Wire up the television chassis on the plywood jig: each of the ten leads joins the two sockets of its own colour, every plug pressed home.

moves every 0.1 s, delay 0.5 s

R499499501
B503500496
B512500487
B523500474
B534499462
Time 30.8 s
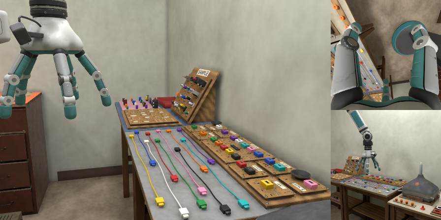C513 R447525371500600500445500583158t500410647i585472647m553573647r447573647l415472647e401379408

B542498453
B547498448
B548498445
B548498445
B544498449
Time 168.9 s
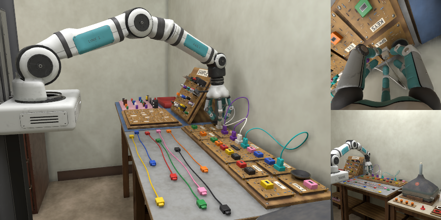C513 R557572544510600502596490525042t500471647i528491647m517524646r483524647l472491646e470473495

R489504439498469503500
R490504439498468502500
R490504439498467502500
R490503439498467502500
R491503439498467501500
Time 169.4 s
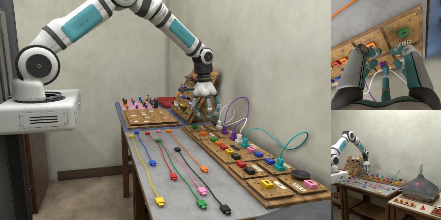C513 R541571520506600504580492559042t500471647i528491647m517524646r483524647l472491646e460452483

R491504440497467501500
R491504440497468501500
R490504440497470500500
R490503440498473500500
R491504441498478500500
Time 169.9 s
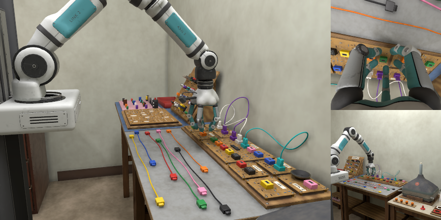C513 R536573487502600503530496595042t500471647i528491647m517524646r483524647l472491646e458445468

R492507448498484500500
R494510464
R497509481
R498504493
hold
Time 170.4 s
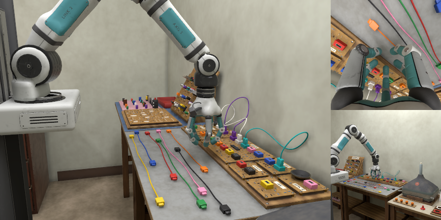C513 R530576454500600500481500598042t500471647i528491647m517524646r483524647l472491646e457442455

R499499500
hold
hold
hold
hold
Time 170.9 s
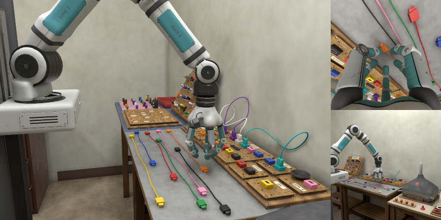C513 R529579447500600499478501598042t500471647i528491647m517524646r483524647l472491646e458443451

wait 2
R499507500500499500500
R499514499500498499500
R499517499500498499500
R499516499500498500500
R499515499
R499511499
R499507500
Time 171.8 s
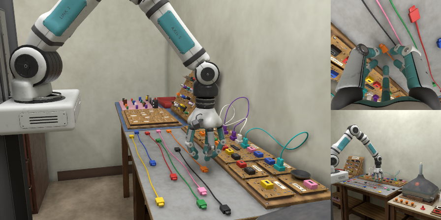C513 R529582447501600499476501597042t500471647i528491647m517524646r483524647l472491646e459445451

R500504500
hold
R499501500
hold
hold
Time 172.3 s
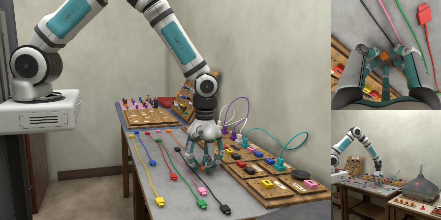C513 R529590446501600499475501597042t500471647i528491647m517524646r483524647l472491646e463449451

Ri490503500l510504500
Ri489504499
Ri481506490l519507490
Ri481506489l519506489
Ri482506488l518506488
Ri482504487l518504487
Rl519501487
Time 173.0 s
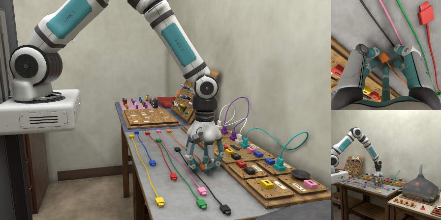C513 R529590447501600499475501597042t500471646i525492647m517524646r483524647l476492647e464449451

Ri482501488
Rl518499489
Rr500501500
Ri482500489
hold
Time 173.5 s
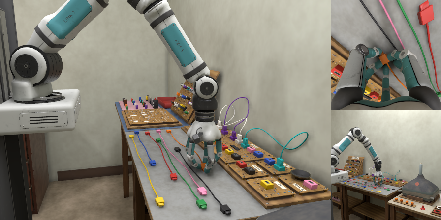C513 R529590447501600499475501597042t500471647i515498642m517524646r483524647l485499642e464449451

R499497501
R497489508
R495482514
R496485511
hold
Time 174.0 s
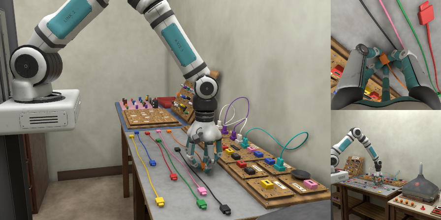C513 R529590447501600499475501597042t500471647i515498641m517524646r483524647l486498642e464449451

hold
hold
hold
Rt500507500m496495500r503495500
Rt500516500m494492501r505492501
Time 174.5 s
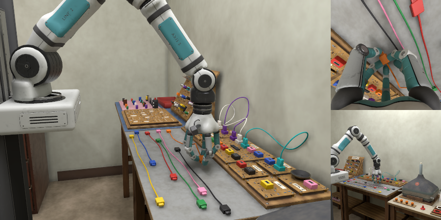C513 R528585451501600499475501597043t500471647i515498642m517524646r483524647l486498642e460446453

Rt500526490m488484490r511483490
Rt500511500m488484490r512483490
Rt500527488m489484489r512484489l518498490
Rt500532479i482498490m490484488r511485488l518497490
Rt500533475m491484487r510485487
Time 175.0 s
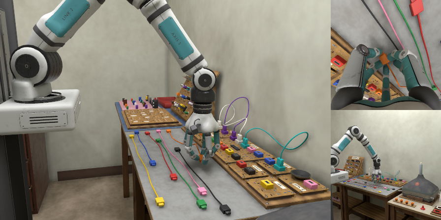C513 R528585451501600499475501597034t500476647i515498642m515520647r485521647l486498642e460446453

Rt500524480i481500489m491484487r509484487l520500488
Ri481500488l520500487
hold
hold
hold
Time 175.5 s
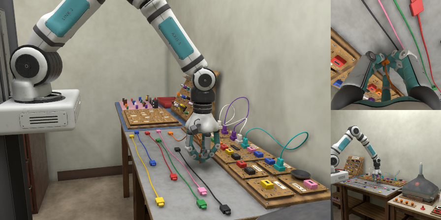C513 R528585451501600499475501597007t500489646i514499641m506510641r494510641l485499642e460446453

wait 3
R499491500
R500482501500503500500
R502474505500514500500
R506470511500526500500
R510474518500534500500
R513482523500537501500
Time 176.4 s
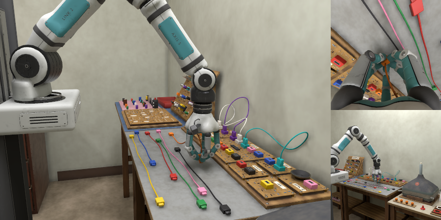C513 R528584451501600499475501597007t500489645i514499641m506510641r494510641l486499641e460445453

R515490526500537501500
R516495527500538500500
R516497527500538500500
R515498527501537500500
R516499528501537500500
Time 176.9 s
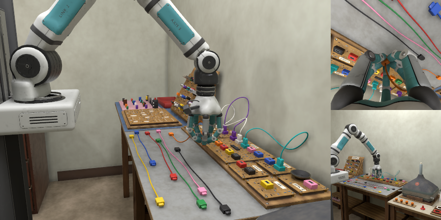C513 R533570460499600499530502595007t500489645i514499641m506510641r494510641l486499641e455442456

R516500529501537500500
R518501531501533500500
R518502531500527500500
R514505525500516500500
R508507515
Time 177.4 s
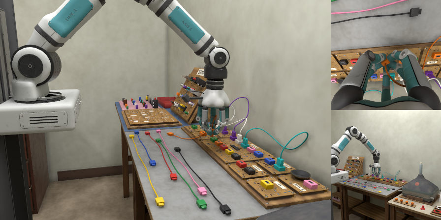C513 R542570474498600499581502558007t500489645i514499641m506510641r494510641l486499641e461447463

R503505506501501499500
hold
hold
hold
R500499499
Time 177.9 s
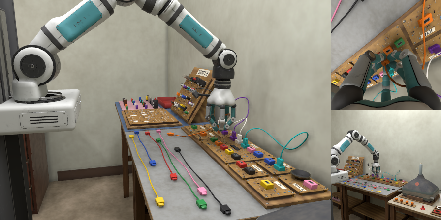C513 R550572488497600500598503522007t500489645i514499641m506510641r494510641l486499641e468455469

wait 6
R499499498
hold
hold
hold
R499505500499499500500
R499511500498499501500
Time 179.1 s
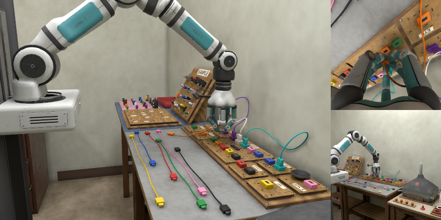C513 R550573489498600501598502521007t500489645i514499641m506510641r494510641l486499641e468455469

R499514500
R499513499
R499509499
R499506499
R500504500
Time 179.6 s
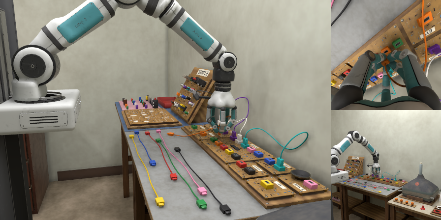C513 R550576489497600499597503522007t500489645i514499641m506510641r494510641l486499641e469456470

R499503499
hold
hold
R499501499t500508495i497497500m499497499r501497499l504497499
Rt500517489i483502490m491486490r509486490l518502490
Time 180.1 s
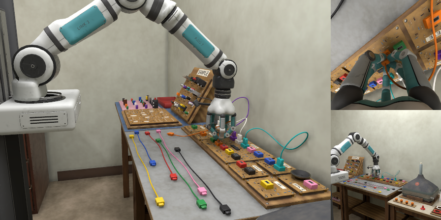C513 R551580489497600499597503522007t500489645i514499641m506510641r494510641l486499641e471459470

Rt500529477i468507475m482474474r517474474l533506474
Rt500533471i464508467m480471466r520471466l537507466
R498501499i464508467m480471466r520471466l537507466
R498503499
R498504499
R497506499
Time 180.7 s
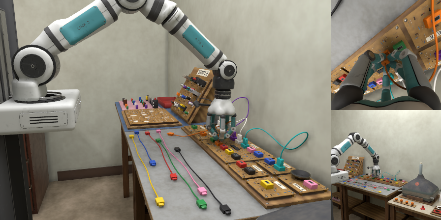C513 R551581489498600499597503522007t500488645i514499641m506509641r494509641l486499641e471459470

R497508499
R497510498
R497512498
R497514498
R498512499
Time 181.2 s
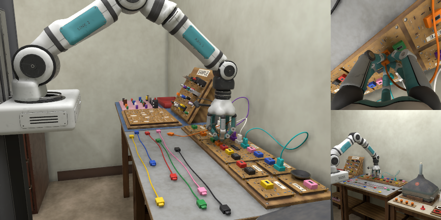C513 R551581489498600499597502522006t500489645i514500641m506509641r495509641l486499641e471459470

R498515499
R498517499
R497519499
R497522499
R497524499
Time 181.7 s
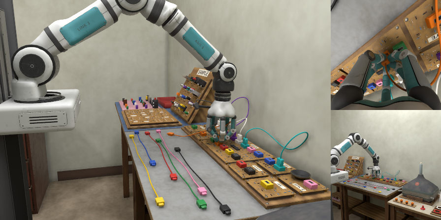C513 R551583489498600499597502522006t500489645i514500641m506509641r495509641l486500641e472460471

R502501500500500500500
hold
hold
hold
hold
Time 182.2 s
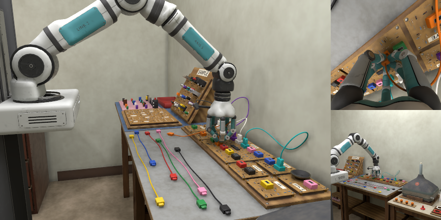C513 R551583489498600499597502522006t500489644i514500641m506509641r495509641l486500641e472461471

hold
R500499499500500500500
hold
hold
hold
R499499499
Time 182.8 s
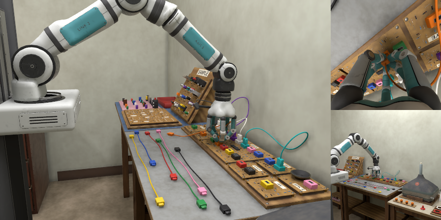C513 R551583489498600499597502522006t500488645i514499641m506509641r495509641l486499641e472460470

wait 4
Rt500525480i471506477m484477476r516477476l530505476
Rt500505494i490500494m496494494r503494494l510500494
Rt500486501i510494504m509511504r491511504l490493504
Rt500482502i515492506m512516506r488515506l485492505
Rt500481503i516491506m512516506r488516506l484491505
Rt500491502i510494504m507509504r493509504l490495504
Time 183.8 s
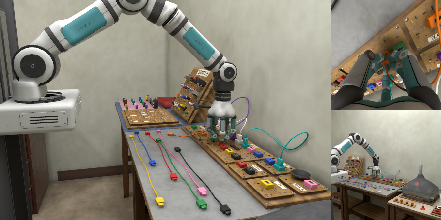C513 R551583489498600499597502522006t500488645i514500641m506509641r495509641l486499641e472460470

Rt500498500i503498501m502503501r497503501l497498501
Rt500502500
hold
hold
R500500499
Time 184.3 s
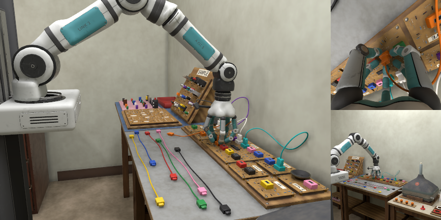C513 R551582489498600499597502522044t500469647i528491646m517524647r483524646l472491646e471460470

R501501500l499500501
hold
R500500500l499501501
R500497499
R500494499i502501501
R499489499
R498485499i500501500
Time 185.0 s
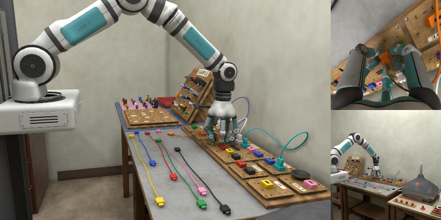C513 R551583489498600499597502522043t500471647i527490646m518524647r482524647l473490646e472460471

R495482498i499500500
R489480497
R474479494
R458479492500501500500
R453487506500509500500
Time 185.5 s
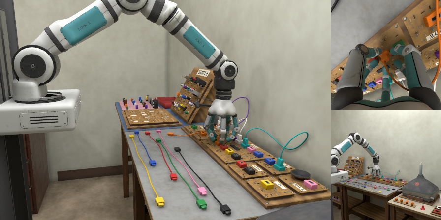C513 R551579489498600499597502522043t500471647i529491647m518524647r482524647l472491647e470458470

R455499526500519500500
R462506542500526500500
R468507550501530500500
R471506552501531500500
R472506552501530500500
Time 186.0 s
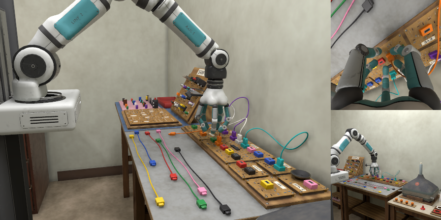C513 R535569488498600499599502517043t500471647i528491647m518524647r482524647l472491647e457445469

R472508551501528500500
R473509549500524500500
R479509537500515500500
R487510522501506500500
R495507509
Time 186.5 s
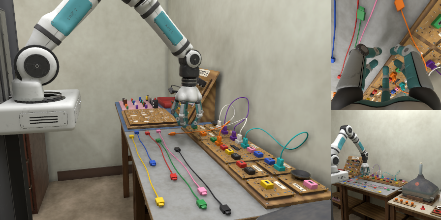C513 R518573516499600500593501463043t500471647i528491647m518524647r482524647l472491647e450442480

R498502502
hold
hold
hold
R503506500500490500500
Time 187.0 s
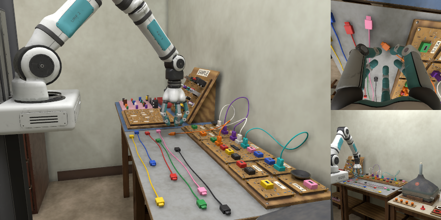C513 R508578533499600500581501442043t500471647i528491647m518524647r482524647l472491647e449445489

R506514500500481500500
R506519500500480500500
R503519500500483500500
R501516500500490500500
R499512499
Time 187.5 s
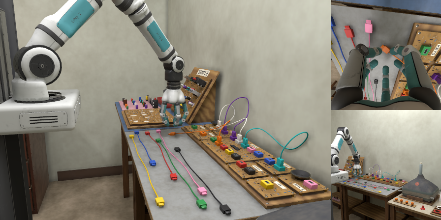C513 R509580534499600501587501451043t500471647i528491647m518524647r482524647l472491647e450446489

R499507498
R499504499
hold
hold
hold
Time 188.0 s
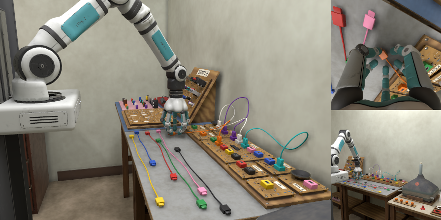C513 R511589534499600500595501470043t500471647i528491647m518524647r482524647l472491647e455452493

Ri491503501l509503501
Ri482506492l518506492
Ri481506490l520506490
Ri481506489l519506489
Ri482505488l518505488
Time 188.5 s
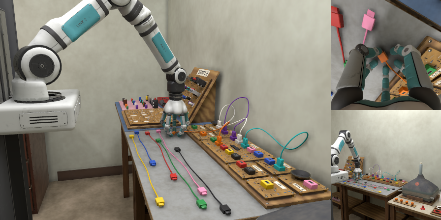C513 R510590534499600500595501469044t500471647i528491647m518524647r482524647l472491647e455453493

Ri482504487l518503487
Ri482502488l518501488
Rl518500488
Ri483500489
hold
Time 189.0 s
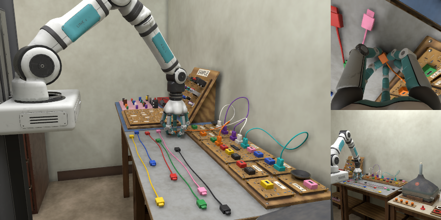C513 R511590534499600500595501469043t500471647i515498642m517524647r482524647l485498642e455453493

hold
R508489496
R515480494
R511484495
R503494498
hold
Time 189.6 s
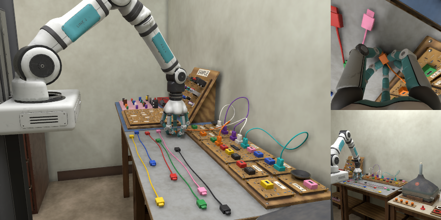C513 R511590534499600500595501469043t500471647i515498641m517524647r482524647l485499641e455453493

hold
Rt500511500m494492500r506492500
Rt500519499m493491500r507491500
Rt500523491m488484490r512484490
Rt500517497m488484489r512484489
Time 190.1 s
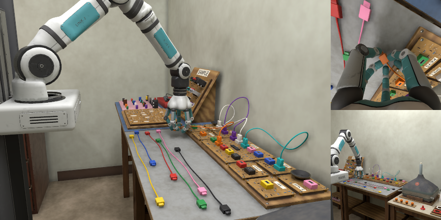C513 R515585533499600500595501469043t500471647i515498641m517524647r482524647l486498641e455451491

Rt500530483i483497490m489484488r512484488l517497490
Rt500531477i483499490m490485487r510485487
Rt500534467m491485486r510485486l517500489
Rt500533468m492484486r509485486
Rt500530471i482499489m492482485r508483486
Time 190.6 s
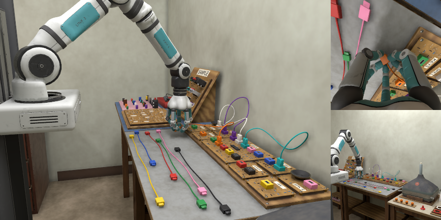C513 R515585533499600500595501469020t500481647i515500641m510514644r490514644l486501640e455451491

Rt500528473m491480485r508481486
Rt500528474
hold
hold
hold
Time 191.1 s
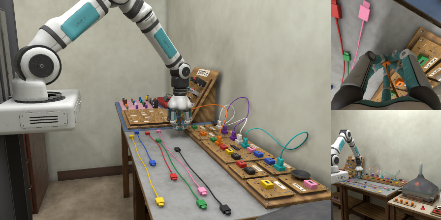C513 R515585533499600500595501469008t500492643i515500641m506513641r495513641l486500640e455451491

hold
hold
hold
hold
R500489499501499500500
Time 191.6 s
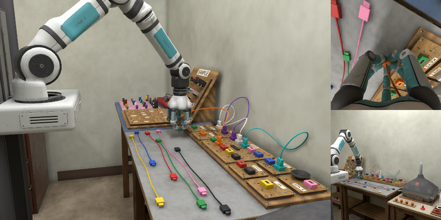C513 R515585533499600500595501469008t500492643i515500641m506512641r494513641l486500640e455451491

R503477497501495500500
R516466489501483500500
R532463481502471500500
R546476474502467500500
R551494471501471500500
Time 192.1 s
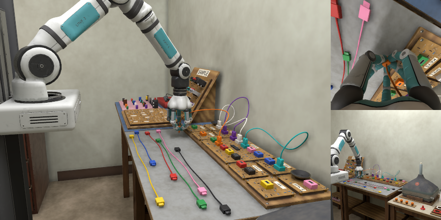C513 R515585533499600500595501470008t500492643i515500641m506512641r494513641l486500640e454451490

R539507478501483500500
R521511487
R507506494500499499500
R500501498
hold
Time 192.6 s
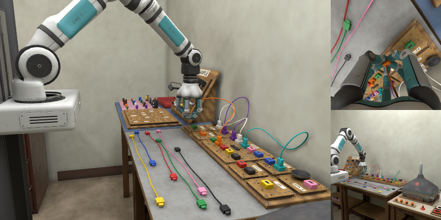C513 R534571522498600503599502516008t500492643i515500641m506512641r494513641l486500640e459451483

hold
R500499499
hold
hold
hold
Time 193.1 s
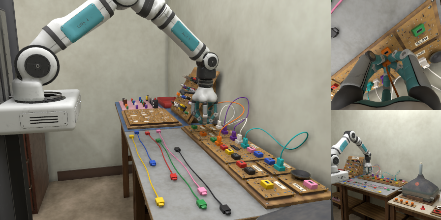C513 R539574519498600503598501522008t500492643i515500641m506512641r494513641l486500640e463454482

hold
hold
hold
R499504499499500500500
R499510500
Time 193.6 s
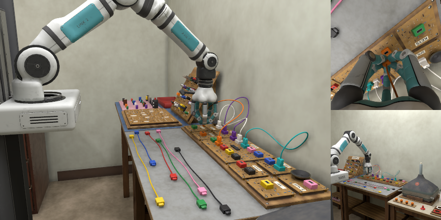C513 R539574519498600503598501521008t500492643i515500641m506512641r494513641l486500640e463454482

R499512500
R499510499
R499507499
R500505499
R500504499
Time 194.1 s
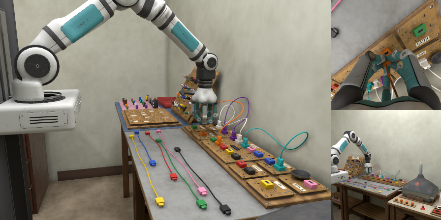C513 R539577519498600502598502521008t500492643i515500641m506512641r494513641l486500640e464456483

R499503499
R499502499
hold
hold
Rt500505497i491498498m497492497r502492497l508497498
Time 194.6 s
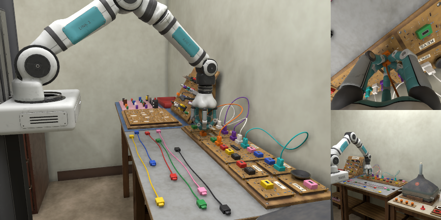C513 R539581519498600502598502521008t500492643i515500641m506512641r494513641l486500640e465458483

Rt500518486i475503483m487478482r512478482l524502484
Rt500528475i464507468m481469467r519469467l536505469
R498502499t500530474i464508467m481471468l536507468
R498503498i465507468r519471468
R497504498
R497506499t500529474
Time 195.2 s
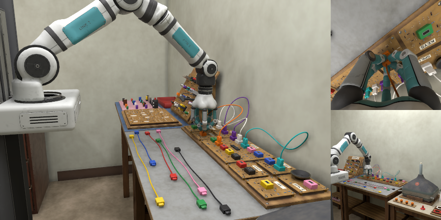C513 R539581519498600502598501521008t500490644i515499641m506511641r494512641l486499641e466458483

R497508499
R497510499
R497510499
R497510499
R497512499
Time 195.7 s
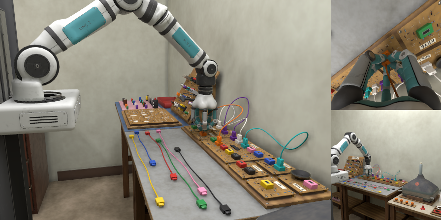C513 R540581519499600502598501521007t500491643i514500641m506511641r494511641l486499641e466458483

R497514499
R497517499
R497519499500500502500
R497521499
R497524499
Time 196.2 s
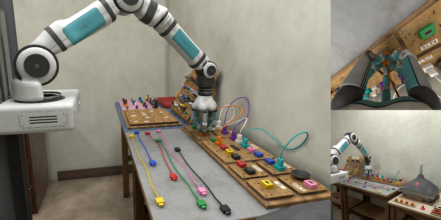C513 R540583519499600502598500521007t500491643i514500641m506511641r494511641l486500641e466459484

R501501500500500500500
hold
hold
hold
hold
